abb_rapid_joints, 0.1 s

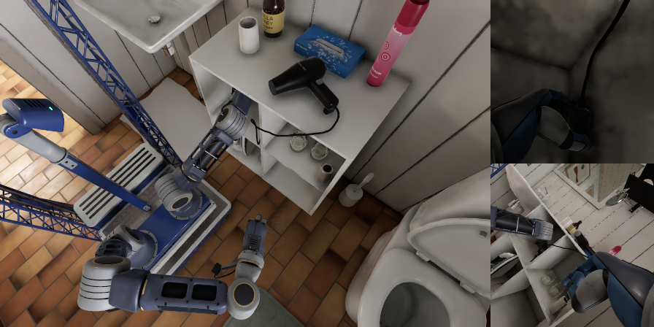R joints 1 28 38 77 55 79 -97, 558 230 759, -27 49 -83, -39 73 56, 0, tips 18 37 68, 15 40 104, 5 37 63, -9 34 56. L joints 76 62 -57 69 101 70 -120, 149 829 492, -7 35 -93, -83 -54 -13, 57, tips 12 -4 104, 18 -73 105, 3 -73 105, -10 -73 102. Torso joints 31. Camera 674 136 1484, -33 27 -90, 75 65 -8
T_ROB_R: MoveAbsJ [1.3,28.1,38.4,77.4,54.9,79.2,-96.6], vmax, fine, tool0;
T_ROB_R: g_MoveTo 0.0;
T_ROB_R: Set_thumb [17.8,37.2,67.6];
T_ROB_R: Set_index [14.5,39.9,104.2];
T_ROB_R: Set_middle [5.0,36.7,62.7];
T_ROB_R: Set_ring [-8.5,34.1,55.6];
T_ROB_L: MoveAbsJ [76.0,61.8,-57.2,69.0,101.3,70.0,-120.1], vmax, fine, tool0;
T_ROB_L: g_MoveTo 56.6;
T_ROB_L: Set_thumb [11.9,-4.0,104.2];
T_ROB_L: Set_index [17.6,-73.1,105.3];
T_ROB_L: Set_middle [3.5,-73.3,105.2];
T_ROB_L: Set_ring [-10.3,-73.3,101.6];
Set_torso [31.2];

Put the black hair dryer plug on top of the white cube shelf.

T_ROB_R: Set_thumb [17.8,36.8,67.3];
T_ROB_R: Set_middle [4.7,36.1,62.7];
T_ROB_R: Set_ring [-8.5,34.1,55.5];
T_ROB_L: MoveAbsJ [76.0,61.9,-56.9,69.2,101.8,70.0,-120.6], vmax, fine, tool0;
T_ROB_L: g_MoveTo 47.3;
T_ROB_L: Set_thumb [12.9,-10.0,104.2];
T_ROB_L: Set_index [17.6,-68.1,105.3];
T_ROB_L: Set_middle [3.5,-68.3,105.2];
T_ROB_L: Set_ring [-10.3,-67.3,101.6];
